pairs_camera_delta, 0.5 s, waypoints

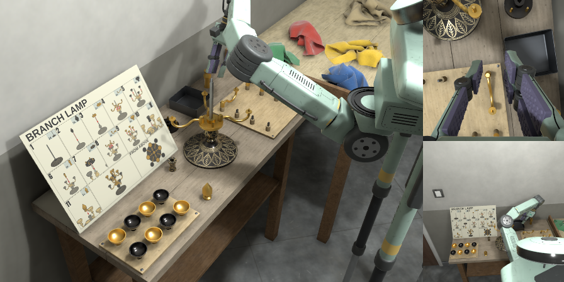R 18 -234 1545, -28 89 36, -74 -44 51, 29. Base. Camera 981, 2 -77 -64

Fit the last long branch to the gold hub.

position x=+42 y=+38 z=+81 rotation rx=-5.7 ry=-9.1 rz=-0.9 | base forward=+0 left=+0 turn_left=+0.0
